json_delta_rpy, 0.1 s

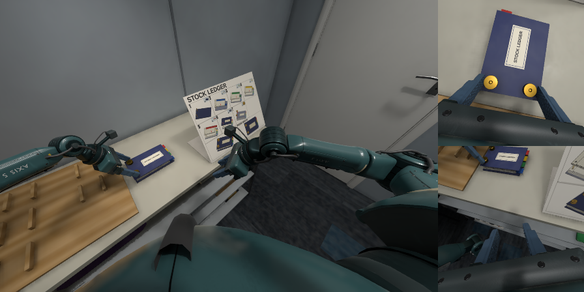R 400 -83 121, 32 55 -77, 86 -51 0, 44. L 543 257 44, 25 -42 -87, -87 -50 0, 96. Base. Camera 109 -17 521, 70 -15 -70, -21 -98 0

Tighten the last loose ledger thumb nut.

{"left": {"position": {"x": 14.1, "y": -0.7, "z": 0.0}, "rotation": {"roll": 0.0, "pitch": 0.1, "yaw": 0.6}, "grip": 0.84}}
